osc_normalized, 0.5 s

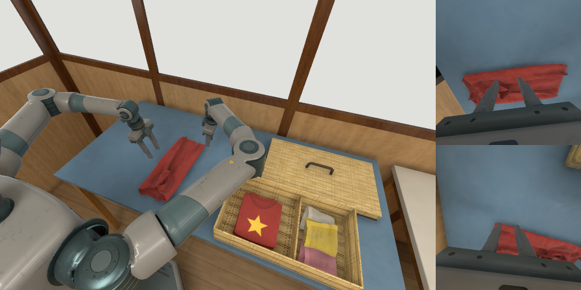R 743 -154 902, 9 17 -98, -99 -8 -11, 37. L 572 84 892, 3 -22 -98, 100 3 2, 55. Base. Camera 64 -476 1658, 64 26 -72, 38 -93 1

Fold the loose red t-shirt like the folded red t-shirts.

[0.000, 0.000, 0.000, 0.000, 0.000, 0.000, 0.43, -0.254, -0.211, -0.153, -0.034, 0.019, -0.032, 0.10, 0.000, 0.000, 0.000]
